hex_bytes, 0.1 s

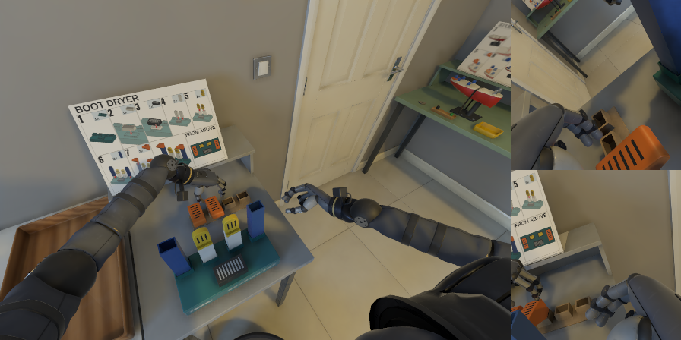R 104 559 381, -81 58 -4, -5 0 100, 28, tips 15 25 125, 24 68 126, 6 68 125, -10 40 66, -22 39 60. L -158 620 457, -1 100 4, -88 1 -47, 57, tips 15 -11 124, 23 -83 126, 6 -83 126, -10 -40 66, -22 -39 60. Base. Camera 750, 0 73 69, 100 0 0

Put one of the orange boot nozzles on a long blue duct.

800800800800800800B4E8008008008008008008008008008008008008008008008058078577FB807804861800800800800800800800800800800800800800800800800800800
